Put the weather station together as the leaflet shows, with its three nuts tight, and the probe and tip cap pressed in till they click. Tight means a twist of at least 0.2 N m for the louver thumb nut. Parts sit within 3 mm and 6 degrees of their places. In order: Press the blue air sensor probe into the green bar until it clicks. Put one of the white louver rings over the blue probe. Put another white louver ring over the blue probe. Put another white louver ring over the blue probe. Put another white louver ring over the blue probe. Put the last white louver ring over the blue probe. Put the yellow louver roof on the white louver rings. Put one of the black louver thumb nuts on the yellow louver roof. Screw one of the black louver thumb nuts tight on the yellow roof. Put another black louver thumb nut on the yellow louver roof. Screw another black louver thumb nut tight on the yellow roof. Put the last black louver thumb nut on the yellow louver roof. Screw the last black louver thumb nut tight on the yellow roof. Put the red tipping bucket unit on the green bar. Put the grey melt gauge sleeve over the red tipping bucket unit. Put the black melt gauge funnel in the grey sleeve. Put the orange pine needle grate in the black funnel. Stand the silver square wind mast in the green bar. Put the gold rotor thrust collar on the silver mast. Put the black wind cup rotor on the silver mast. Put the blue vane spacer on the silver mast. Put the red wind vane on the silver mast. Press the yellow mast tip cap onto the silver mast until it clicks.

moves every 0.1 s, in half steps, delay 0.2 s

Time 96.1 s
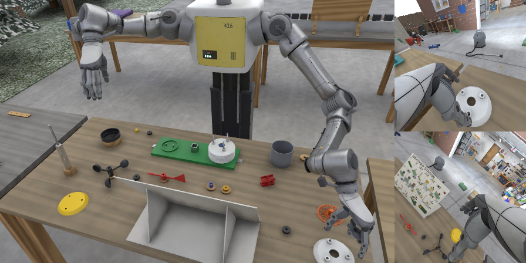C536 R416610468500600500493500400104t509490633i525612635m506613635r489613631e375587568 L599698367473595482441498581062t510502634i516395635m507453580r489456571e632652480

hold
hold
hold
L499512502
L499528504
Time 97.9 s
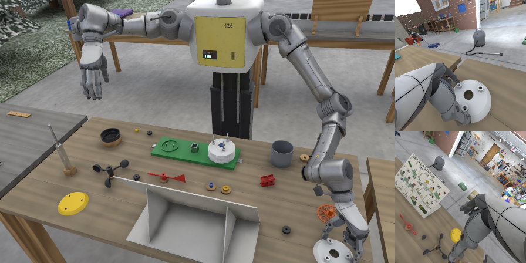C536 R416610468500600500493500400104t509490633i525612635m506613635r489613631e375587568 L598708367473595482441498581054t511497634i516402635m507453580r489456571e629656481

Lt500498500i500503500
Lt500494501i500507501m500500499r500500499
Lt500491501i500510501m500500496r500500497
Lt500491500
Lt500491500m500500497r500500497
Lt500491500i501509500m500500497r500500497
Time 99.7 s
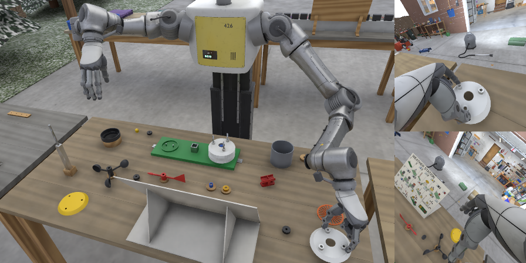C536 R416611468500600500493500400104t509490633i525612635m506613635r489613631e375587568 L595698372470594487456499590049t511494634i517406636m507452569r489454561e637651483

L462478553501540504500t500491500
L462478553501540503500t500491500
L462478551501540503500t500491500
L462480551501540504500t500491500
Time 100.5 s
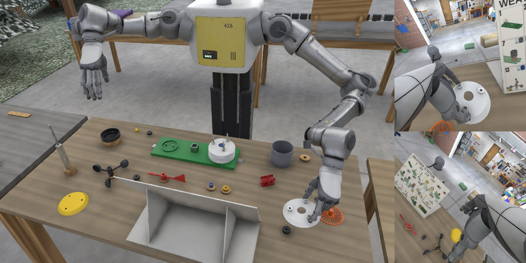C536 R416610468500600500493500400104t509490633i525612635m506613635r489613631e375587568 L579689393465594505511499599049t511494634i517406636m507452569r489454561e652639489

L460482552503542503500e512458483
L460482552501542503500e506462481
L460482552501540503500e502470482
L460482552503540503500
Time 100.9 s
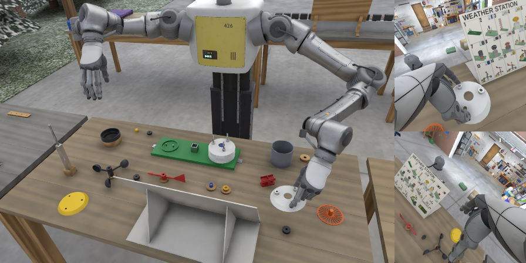C536 R416610468500600500493500400104t509490633i525612635m506613635r489613631e375587568 L571686405467593516539498592049t511494634i517406636m507452569r489454561e655631487

L458482552503540503500
L457482553501540503500
L457482553501540503500
L458482552503540503500
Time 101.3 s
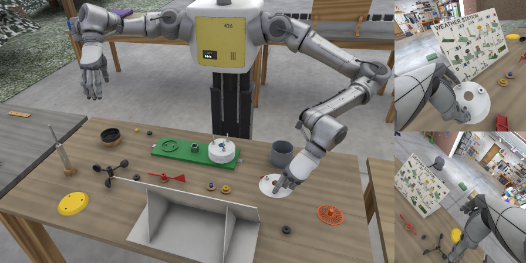C536 R416610468500600500493500400104t509490633i525612635m506613635r489613631e375587568 L562683416472593526564498577049t511494634i517406636m507452569r489454561e655626484

L458482552503540503500
L457482553502540501500
L457482555502540501500
L457482553504540501500
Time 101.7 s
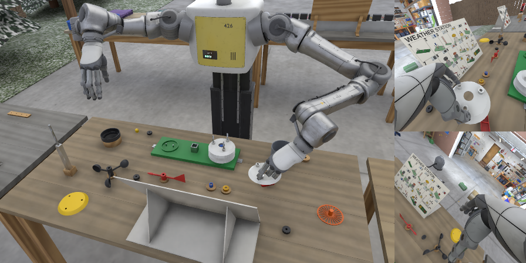C536 R416610468500600500493500400104t509490633i525612635m506613635r489613631e375587568 L554680427479592533583498556049t511494634i517406636m507452569r489454561e653625480

L456482553504540501500
L456482553502540501500
L457482553502540501500
L457484553504540501500
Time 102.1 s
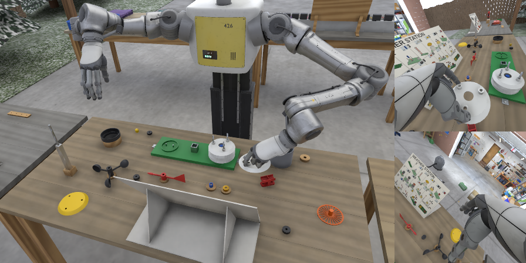C536 R416610468500600500493500400104t509490633i525612635m506613635r489613631e375587568 L545677438490591539595498530049t511494634i517406636m507452569r489454561e647626474

L457484553504540501500
L457482553502540501500
L459484556503540499500
L459484556503540499500
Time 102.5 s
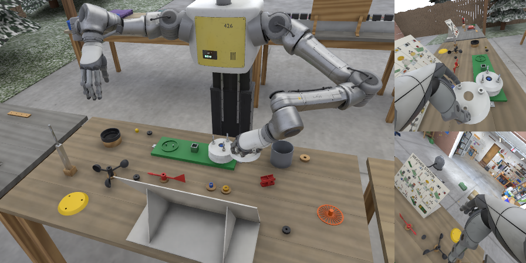C536 R416611468500600500493500400104t509490633i525612635m506613635r489613631e375587568 L537674449501591542600498501049t511494634i517406636m507452569r489454561e638628468

L457486555503538499500
L457486553502538501500
L459488556502540501500
L459490556503540499500
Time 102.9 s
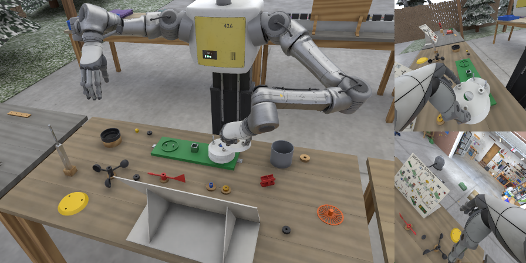C536 R416611468500600500493500400104t509490633i525612635m506613635r489613631e375587568 L528671460514590541596498472049t511494634i517406636m507452569r489454561e627630461

L459494556503538499500
L459496554503536499500
L465504550502534501500
L472512541500530500500
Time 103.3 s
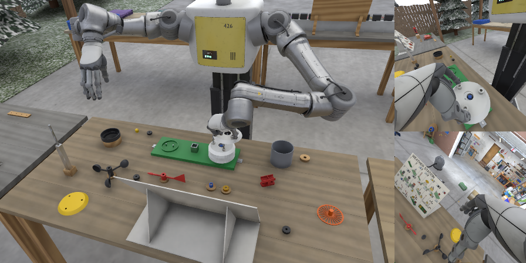C536 R416611468500600500493500400104t509490633i525612635m506613635r489613631e375587568 L520669472526590536584498446049t511494634i517406636m507452569r489454561e612632455

L483522526500520500500
L492526512500512500500
L501528504
L504524501500502500500
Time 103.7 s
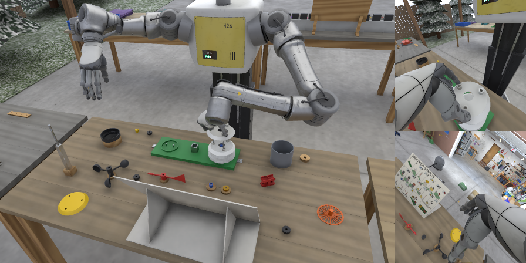C536 R415611468500600500493500400104t509490633i525612635m506613635r489613631e375587568 L514672480533589530571498429049t511494634i517406636m507452569r489454561e599635453

L504514501
hold
hold
hold
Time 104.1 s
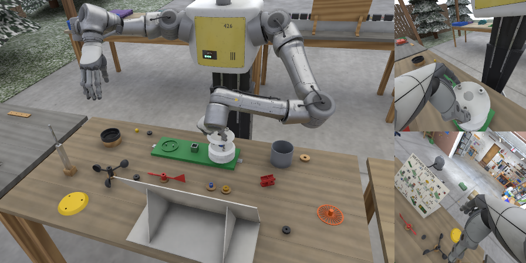C536 R416611468500600500493500400104t509490633i525612635m506613635r489613631e375587568 L514677480535589530569498428049t511494634i517406636m507452569r489454561e598638454

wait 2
L504498501
L506500500
hold
L504498501
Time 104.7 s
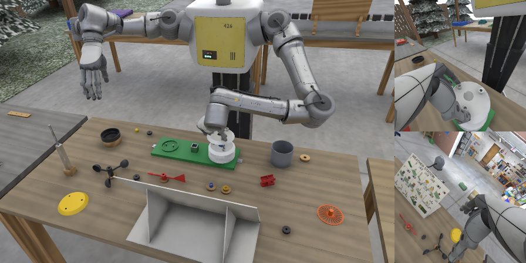C536 R416611468500600500493500400104t509490633i525612635m506613635r489613631e375587568 L514677480535589530569497428049t511494634i517406636m507452569r489454561e598637454

hold
hold
L504504501502498501500
L504510501503496499500
L504514501503498499500
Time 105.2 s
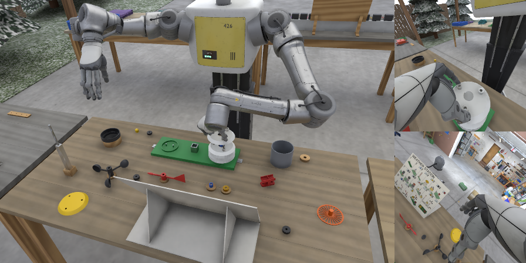C536 R416611468500600500493500400104t509490633i525612635m506613635r489613631e375587568 L514677480535589530569497428049t511494634i517406636m507452569r489454561e598637454

L503514503
L502514501
L502514501
L502514501
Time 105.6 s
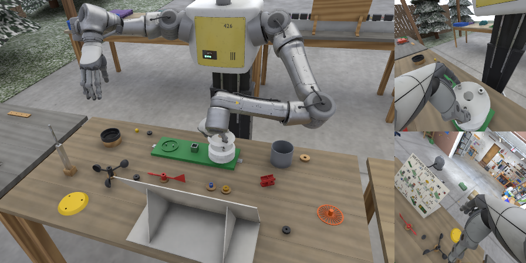C536 R416611468500600500493500400104t509490633i525612635m506613635r489613631e375587568 L514680480535588532570498429049t511494634i517406636m507452569r489454561e598639455

L504514501
L504514501
L501514503
L501516503
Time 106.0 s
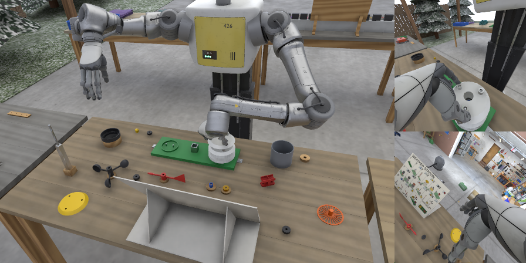C536 R416611468500600500493500400104t509490633i525612635m506613635r489613631e375587568 L514683480535588532570498429049t511494634i517406636m507452569r489454561e598640456

L502518501
L504514501
L501510503
L501504503
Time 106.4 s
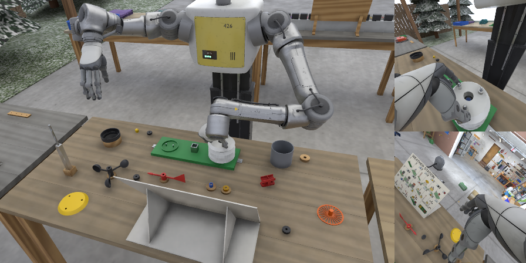C536 R416611468500600500493500400104t509490633i525612635m506613635r489613631e375587568 L514687480535588532570498429049t511494634i517406636m507452569r489454561e598642457

hold
hold
hold
Rr500491501
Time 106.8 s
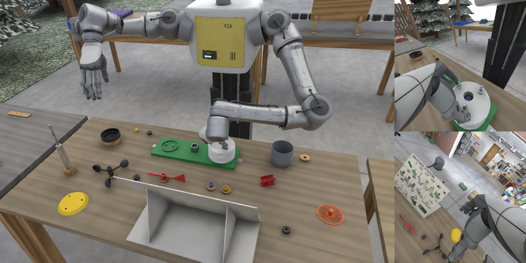C536 R416611468500600500493500400104t509490633i525612635m506613635r489613631e375587568 L514688480535588532570498429049t511494634i517406636m507452569r489454561e598643457

Rr499460495
Ri501500500r500434467
Rr500446446
Rr502475453
Rr501497474
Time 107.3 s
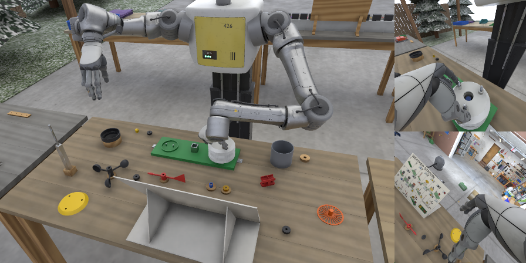C536 R416611468500600500493500400104t509490633i525612635m506613635r488554611e375587568 L514688480535588532570498429049t511494634i517406636m507452569r489454561e598643457

Rr501500491
Rr500500495
R498506499r500500498 Lt501495500i500504500
R492520493500504500500 Lt500501500i500501500
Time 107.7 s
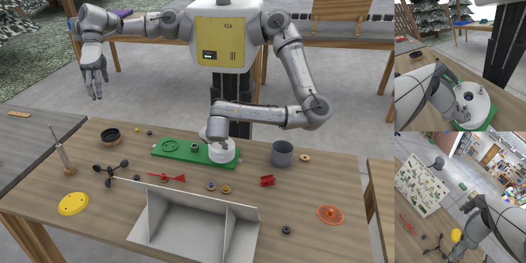C536 R416611468500600500493500400104t509490633i526612635m506613635r489543573e375587568 L514688480535588532570498429049t511494634i517406636m507452569r489454561e598643457

R482540484500508500500 Li500499500
R471560474500510500500
R462578467500512500500 Lt500501500i500499500
R457590463499516502500 Li500499500
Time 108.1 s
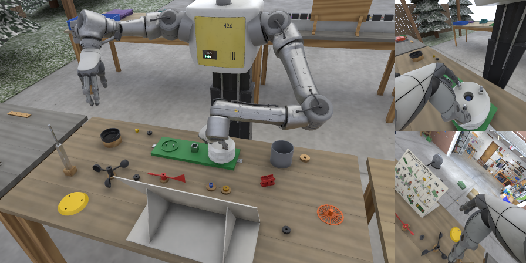C536 R412617466501600500489500401104t509490633i526612635m506613635r489543571e375590567 L514688480535588532570498429051t511496634i517405636m507452569r489454561e598643457

R455594462499516502500 Lt499505500i500495500m500500501
R454596462499516502500 Lt499505500i500493500m500501505r500502505
R454594460497516501500 L501492498m500501508r500501506
R454594460497516501500 L496480494t500501500m500501508r500501506
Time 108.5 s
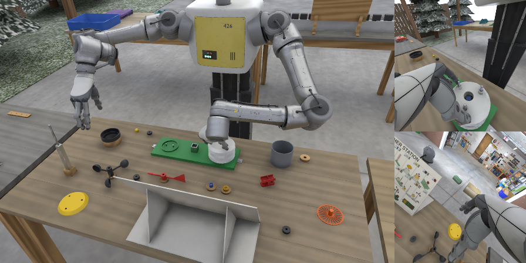C536 R403636458501600501478501402104t509490633i526612635m506613635r489543571e375601565 L514688480535588532570498429056t510499634i516401636m507452570r489454561e598643457

R454596462499516502500 L489464488m500500505r500501505
R452596461499518502500 L482450484t500499500m500500503r500501504
R452594459497518503500 L481446481
R454594460497516503500 L482448484
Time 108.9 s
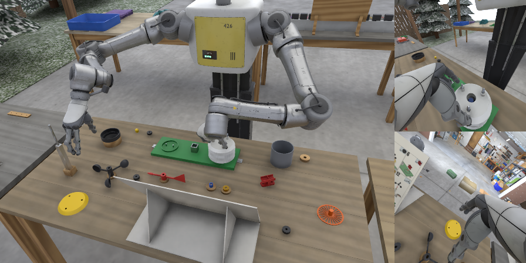C536 R392656449501600501467501405104t509490633i526612635m506613635r489543571e378613560 L512683478534588532570498429060t510502634i516398636m507453579r489456569e597641456

R454594460497516501500e528552461 L489458488r500500501
R454594460499516502500e531548457 L496470494
R454592460499516504500e536550453 L499482497
R455590462497516503500e539550450
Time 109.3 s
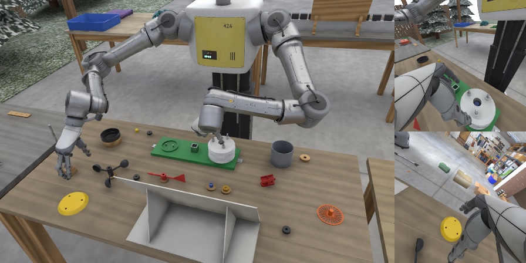C536 R382677440501600501456501410104t509490633i526612635m506613635r489543571e383625553 L508673475535588531570498429059t510501634i516398636m507453580r489457571e593636452

R461580466497514501500 L502496501
R467564472497512501500
R475548479497510503500
R485532487499508504500
